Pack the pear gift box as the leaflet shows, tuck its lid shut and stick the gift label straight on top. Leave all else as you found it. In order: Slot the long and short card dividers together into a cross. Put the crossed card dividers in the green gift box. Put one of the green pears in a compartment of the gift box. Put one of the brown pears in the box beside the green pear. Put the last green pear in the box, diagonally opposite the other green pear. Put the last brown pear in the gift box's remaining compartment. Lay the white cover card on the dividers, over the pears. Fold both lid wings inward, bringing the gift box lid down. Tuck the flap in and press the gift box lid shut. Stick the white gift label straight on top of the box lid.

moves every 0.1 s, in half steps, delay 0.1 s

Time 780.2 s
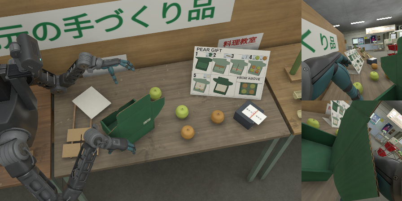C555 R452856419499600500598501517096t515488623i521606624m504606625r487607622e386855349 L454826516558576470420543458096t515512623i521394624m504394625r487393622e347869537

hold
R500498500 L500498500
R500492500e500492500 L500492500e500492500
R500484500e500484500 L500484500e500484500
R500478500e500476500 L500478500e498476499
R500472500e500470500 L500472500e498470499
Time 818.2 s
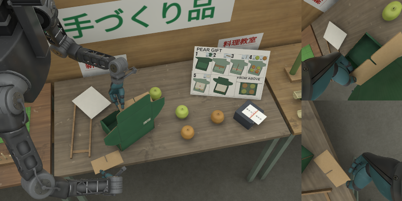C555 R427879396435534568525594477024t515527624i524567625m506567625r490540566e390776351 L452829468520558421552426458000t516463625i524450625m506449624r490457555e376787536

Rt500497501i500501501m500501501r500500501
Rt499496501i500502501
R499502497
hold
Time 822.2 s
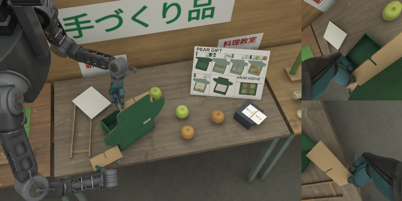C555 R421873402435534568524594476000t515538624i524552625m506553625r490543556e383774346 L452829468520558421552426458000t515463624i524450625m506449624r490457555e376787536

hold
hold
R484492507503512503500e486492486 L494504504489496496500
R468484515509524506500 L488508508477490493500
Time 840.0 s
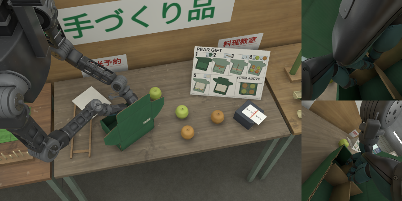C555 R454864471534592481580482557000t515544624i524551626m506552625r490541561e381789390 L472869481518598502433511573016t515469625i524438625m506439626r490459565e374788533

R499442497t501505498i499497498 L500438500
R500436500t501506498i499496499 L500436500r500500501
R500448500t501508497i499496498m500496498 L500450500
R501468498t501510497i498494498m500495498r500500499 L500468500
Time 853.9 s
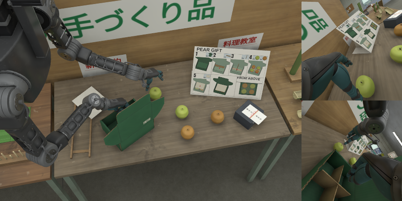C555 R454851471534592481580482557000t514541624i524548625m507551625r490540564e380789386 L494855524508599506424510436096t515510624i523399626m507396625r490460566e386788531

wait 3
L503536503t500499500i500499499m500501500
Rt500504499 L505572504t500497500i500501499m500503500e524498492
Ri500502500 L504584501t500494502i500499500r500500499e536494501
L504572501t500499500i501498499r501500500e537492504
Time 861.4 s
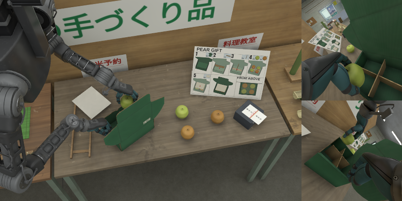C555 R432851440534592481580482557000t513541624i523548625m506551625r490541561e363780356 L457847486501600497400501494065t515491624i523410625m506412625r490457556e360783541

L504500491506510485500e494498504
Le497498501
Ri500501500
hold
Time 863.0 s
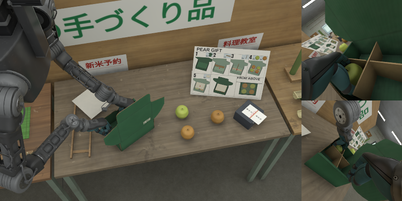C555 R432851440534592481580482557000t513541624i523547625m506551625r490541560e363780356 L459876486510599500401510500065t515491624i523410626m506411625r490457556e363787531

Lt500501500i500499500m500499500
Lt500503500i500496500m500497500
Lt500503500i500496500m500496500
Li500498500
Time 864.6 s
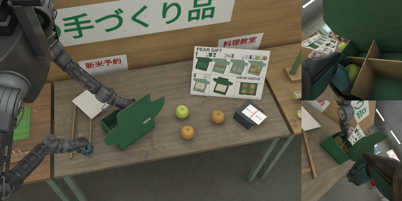C555 R410851410534592481580482557000t513541624i523547625m506551625r490541560e354760332 L459877485510599500401510500072t515496624i523409626m506408626r490457556e363787531

R500500500
hold
hold
hold
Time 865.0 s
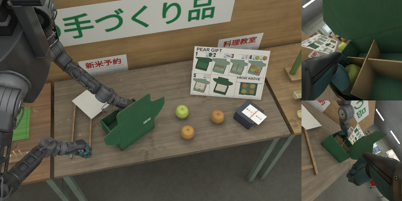C555 R410851410534592481580482557000t513541624i523547625m506551625r490541560e354760332 L459877486510599500401510500072t515496624i523409626m506408626r490457556e363787531

Rt501504498 L500472500e498494521
L500444500t500499500
L501430503
Rm500499500 L500432500t500502500r500502504
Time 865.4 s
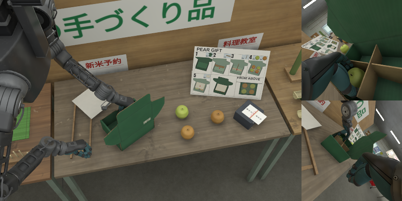C555 R410851410534592481580482557000t513541623i523547625m506550625r490541560e354760332 L459868486510599500401510500072t515495624i523409626m506408626r490457556e362786536

L500432500r500503506
L500436500r500503507
L499460502i500499500r500501506
Rm500499499
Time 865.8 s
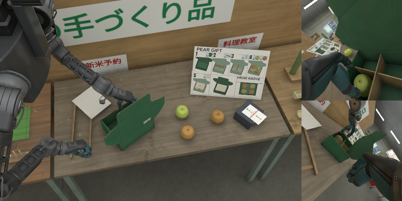C555 R410851410534592481580482557000t513541623i523547625m506551625r490541560e354760332 L459855486510599500401510500074t515497624i523409626m506408626r490460563e360784539

hold
Lr500500501
L501500498
hold
L501500498
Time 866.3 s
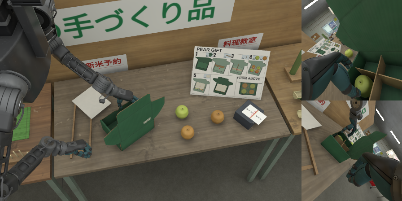C555 R410851410534592481580482557000t513541623i523547625m506551625r490541560e354760332 L459855486510599500401510500074t515497624i523408626m506408626r490460566e360784539

L501500498
Rm500498500
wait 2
L511490500497498497500
L551450503488488487500e516502504
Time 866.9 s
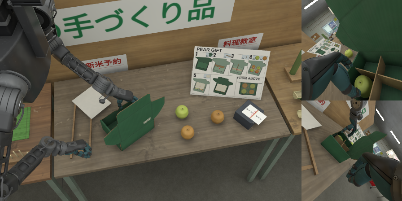C555 R410851410534592481580482557000t513541623i523547625m506550625r490541560e354760332 L459855485510599500401510500074t515497624i523408626m506408626r490460566e360784539

L611380512473474470500e533506504
L660304525459460451500e548508499
L666260538449456443500e551508496
L632268542450462446500e547506495
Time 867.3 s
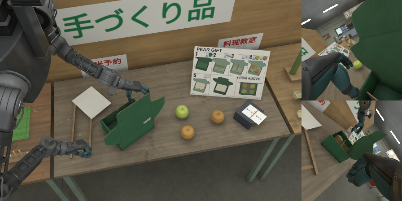C555 R410851410534592481580482557000t513541623i523547625m506550625r490541560e354759332 L484826488536592484408532476074t515497624i523408626m506408626r490460566e368786539

L581326534462476459500e532504495
L536410518481488477500e514504497
L509474506
hold
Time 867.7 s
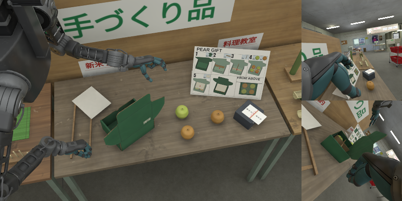C555 R410851410534592481580482557000t513541623i523547625m506550625r490541560e354760332 L500796493559576472423544454074t515497624i523408626m506408626r490460566e373786539

hold
hold
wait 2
L499502502
hold
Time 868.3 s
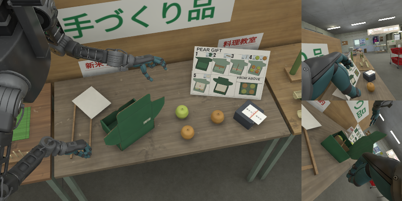C555 R410851410534592481580482557000t513541623i523547625m506550625r490541560e354760332 L500796493560575473423544454074t515497624i523408626m506408626r490460566e373786539

hold
hold
L499500497 B501500499
B504500492
B508502479
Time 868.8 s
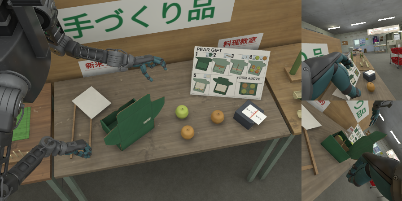C555 R410851410534592480581482556000t513541623i523547625m506550625r490541560e354760332 L500796492559576472423544455074t515497624i523408626m506408626r490460566e374786539

B514504465
R502500501502500501500 B520505453
B525506442
B528508433
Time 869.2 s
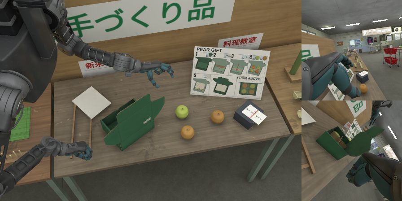C555 R411851406532592477586482548000t513541623i523547625m506550625r490541560e348760334 L509796479556575466418544463074t515497624i523408626m506408626r490460566e385786539

B530511426
R499500502 B531514422
B531516420
B531517421
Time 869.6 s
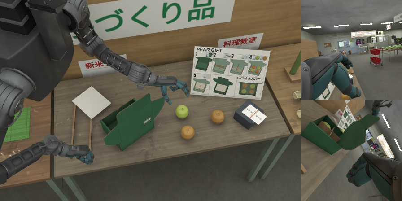C555 R413851402526592471594482528000t513541623i523547625m506550625r490541560e337759343 L524796452548575455412545481074t515497624i523408626m506408626r490460566e414786536

L500500500 B529518424
B525518429
B521517436
B517515446
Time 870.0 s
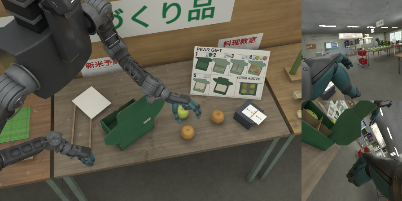C555 R414851399519592466598482505000t513541623i523547625m506550625r490541560e325759362 L534796422536576445410544502074t515497624i523408626m506408626r490460566e450786528

B513513457
B508509470
B504505484
hold
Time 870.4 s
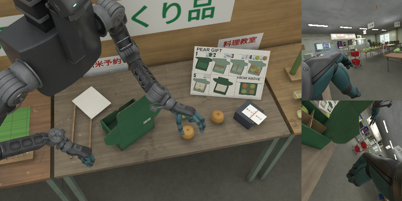C555 R414851399516592464598482496000t513541623i523547625m506550625r490541560e321759371 L535796411531576442411544511074t515497624i523408626m506408626r490460566e462786524

hold
hold
hold
hold
L500508515496512500500t500512500i500489500m500488500
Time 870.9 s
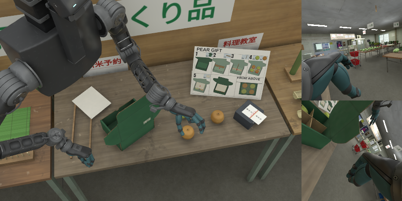C555 R413851399516592464598482496000t513541623i523547625m506550625r490541560e321759371 L535796411531575442411544511074t515497624i523408626m506408626r490460566e462786524

L498520532492524499500
L498532555486540499500t500509499i500492499
L496538565481552499500
L497542572479558498500
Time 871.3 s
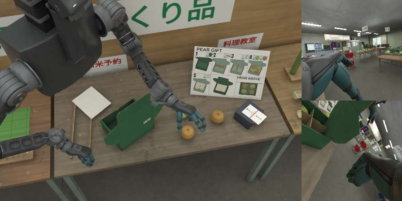C555 R413851399516592464598482496000t513541623i523547625m506550625r490541560e321759371 L534800418518571432415546525096t515509624i524398626m507397626r490460566e469777543

L497544572481558499500
L495546573485556500500
L494548575489556500500
L491554578502554501500e567438522
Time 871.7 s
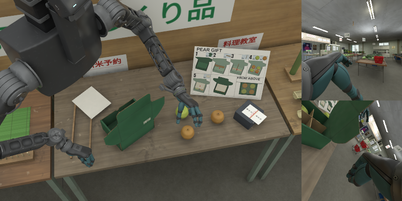C555 R413851399516592464598482496000t513541623i523547625m506550625r490541560e321759371 L532809433489562422431551550096t515509624i524397625m506397626r490460566e482762557

L489560577513550499500e567442511
L492570568527542491500e564448502
L503576553537532482500e559460493
L512580535543524474500
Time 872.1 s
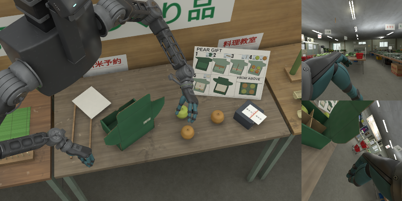C555 R413851399516592464598482496000t513541623i523547625m506550625r490541560e321759371 L530823448468571437453546576096t515509624i524397625m506397626r490460566e495752558

L515582521543518468500
L521584513543514463500
L520584508543512461500
Rt500505499 L521580506541510462500
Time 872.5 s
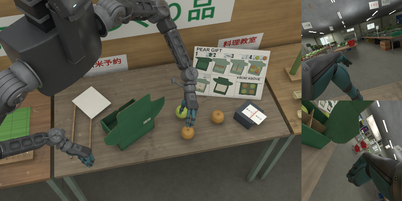C555 R413851399516592464598482496000t513541623i524547625m506550625r490541560e321759371 L533839454479590462470531590096t515509624i524397625m506397626r490460566e501750554

L520570504536510465500
L514550503525508475500
L507526503514504486500e528486472
Ri500501500 L500512504507502494500e514492486
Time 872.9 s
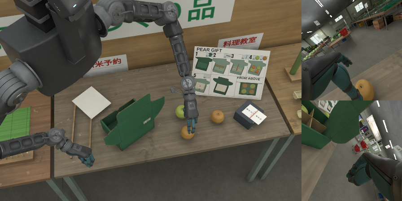C555 R413851399516592464598482496000t513541624i524547625m506550625r490541560e321759371 L539854456500599488482512598096t515509624i524397625m506397626r490460566e512746544

Le507496494
hold
hold
L500500500
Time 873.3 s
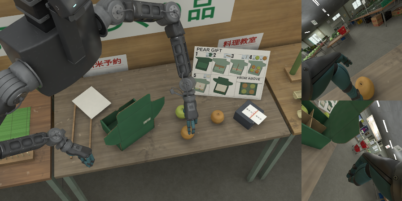C555 R413851399516592464598482496000t513541624i523547625m506550625r490541560e321759371 L539855456502599489482511598096t515509624i524397625m506397626r490460566e513746543

hold
L503516499t500499500i500501500m500501499
L505550498
L503576499t500496501m500501500
L500580500t500498500i500502500m500502500e449580471
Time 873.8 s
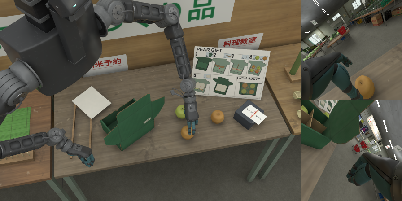C555 R414851399516592464598482496000t513541624i523547625m506550625r490541560e321759371 L540861456502599489483511598096t515508624i524398625m506398625r490460566e508755541

L502572501e452570468
Rt501504498i501502500 L502568501i500501500e458562464
L499554502e468546468
L500528500e483522483
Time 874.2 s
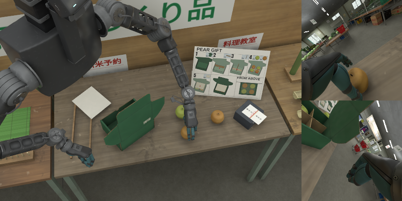C555 R413851399516592464598482496000t513541624i523547624m506550625r490541560e321759371 L540876456501599489483511598092t515506624i523400625m506399625r490460566e499768534

Rt500504499 Le495504496
Rm500499499
Lt500487500i500511500m500512500
Lt500486500i500512500m500513500
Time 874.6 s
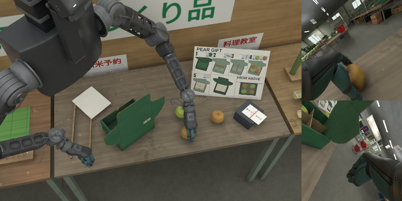C555 R413851399516592464598482496000t513540624i523547624m506550625r490541560e321759371 L540878456502599489483511598091t515506624i523400625m506400625r490460566e499768533

Lt500487500i500511499m500513500
Lt500499500i500499500m500502500
Lt500495500i500500501
Lt500489501i500503501m500502500r500500497
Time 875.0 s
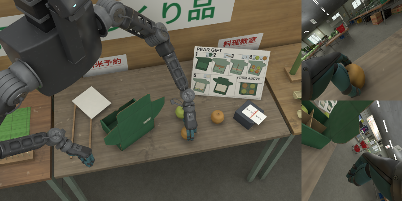C555 R413851399516592464598482496000t513541624i523547624m506550625r490541560e321759371 L540878456502599489483511598071t515496624i524410625m506411625r490460566e499768533

Lt500486500i500505500m500505500
L500500500t501489500i500505500m500506500
Rm500498499 Lt501488500i499507500m500508500r500500497
Li499508500m500508499
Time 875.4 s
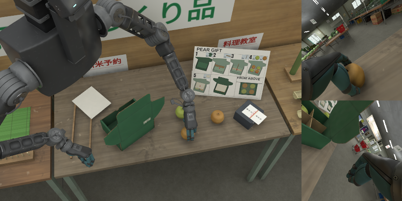C555 R413851399516592464598482496000t513541624i523547624m506550625r490541560e321759371 L540878456502599489483511598067t515492625i524410626m506411625r490460563e498768533

Lr500500497
Lt500487499r500499497
hold
hold
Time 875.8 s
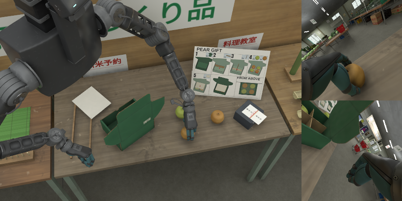C555 R413851399516592464598482496000t513541624i523547624m506550625r490541560e321759371 L540878456502599489483511598065t515492625i523412626m506413625r490459559e498768533

Li500506500r500499498
L500498500
hold
L502498501r500499499
hold
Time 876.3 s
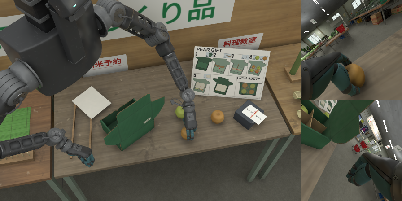C555 R413851399516592464598482496000t513541624i523547624m506550625r490541560e321759371 L540878456502599489483511598065t515492624i524412626m507413625r490458556e499768533

hold
Ri500502500 L503468499
L501436498
L502420505502500501500
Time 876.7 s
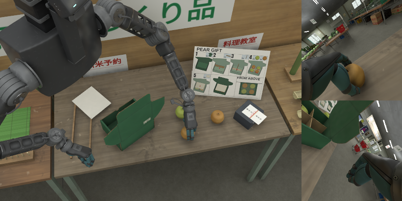C555 R413851399515592464598482496000t513541624i523547624m506550625r490541560e321759371 L540874456502599489483511598065t515492624i524412626m507413625r489457556e502763537

L495422513
L481426531504498506500
L469432557506496511500
L460436579509494516500
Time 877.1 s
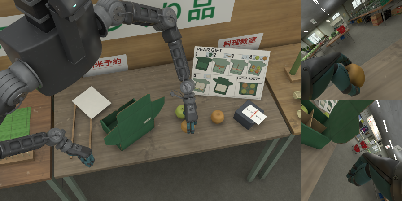C555 R413851399516592464598482496000t513541624i523547624m506550625r490541560e321759371 L538860459501600491482509598065t515492624i524412626m507413625r490457556e510750543

L451440592510494519500
L448440598512494520500
Ri501502500 L448440598514494519500
L447442595512492518500
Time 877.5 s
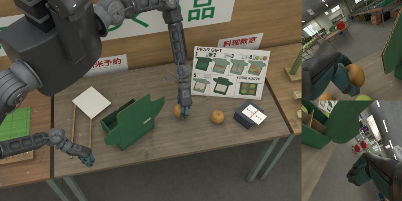C555 R413851399516592464598482496000t513541624i523547624m506550625r490541560e321759371 L527846480488599499476498597065t515492624i524412626m507413625r490457556e510726558

L446444593510492517500
L442452587510490517500
L440458575511488515500
L432468563510486513500
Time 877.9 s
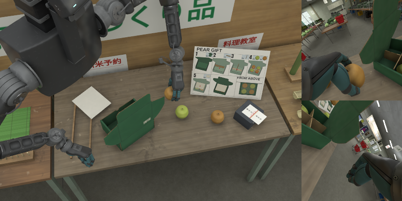C555 R413851399516592464598482496000t513541624i523547624m506550625r490541560e321759371 L515835499476597505470487595065t515492624i524412626m507413625r490457556e505709565

L427474555509484510500
L422482544508480507500
L418490534507478505500
L409500522506474502500e482494512
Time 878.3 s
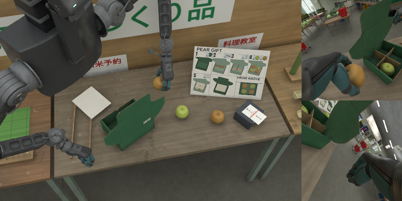C555 R413851399516592464598482496000t513541624i523547624m506550625r490541560e321759371 L499830509469595508459480589065t515492624i524412626m507413625r490457556e502699567

L406508510504472500500e487512512
L401516500505470498500
L395524488504468495500t502488499
L390532478505464493500
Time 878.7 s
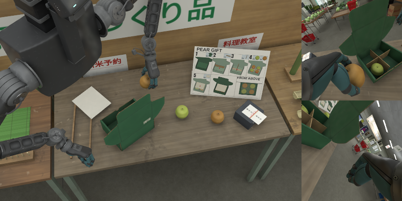C555 R413851399515592464598482496000t513541624i523547624m506550625r490541560e321759371 L482832511469595505444477580065t515492624i524412626m507413625r490457556e501702568

L388536468504462491500
L396538463504462489500
L406536461505462487500
L422534458505462487500
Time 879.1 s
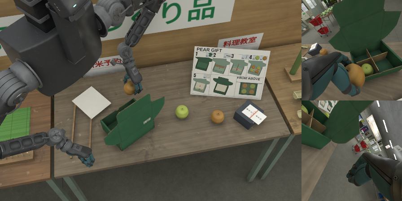C555 R413851399515592464598482496000t513541624i523547624m506550625r490541560e321759371 L457840504475597500422479559065t516492624i524412625m507413625r490457556e504734561

L436530455503462486500
L456526453504464484500
L475520449504466484500
L503512443503468482500t500488500e465572454
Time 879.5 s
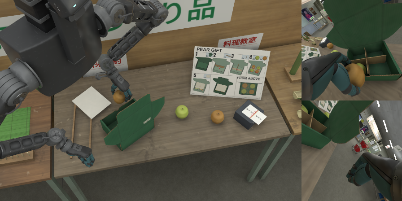C555 R413851399515592464598482496000t513541624i523547624m506550625r490541560e321759371 L446847495485599498408487536065t516492624i524412625m507413625r490457556e495759551

L532506440503468482500e477554454
L565500433503470482500e493536458
L589496432504472480500e504524463
L595492434502476479500e510516465
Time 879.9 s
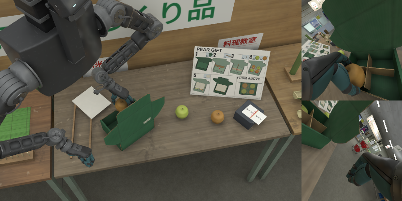C555 R413851399515592464598482496000t513541624i523547624m506550625r490541560e321759371 L452848484497600498402497517065t516492624i524412625m507413625r490457556e492766544

L586492441500478483500e509514467
L559494461501486487500
L533494476500492494500
L512498492
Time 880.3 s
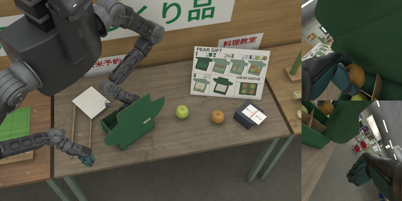C555 R414851399516592464598482496000t513541624i523547624m506550625r490541560e321759371 L470847472509600500400509502065t516492625i524412625m507413625r490457556e494769538

Lt499488499
L500498500501500498500
L500498500
hold
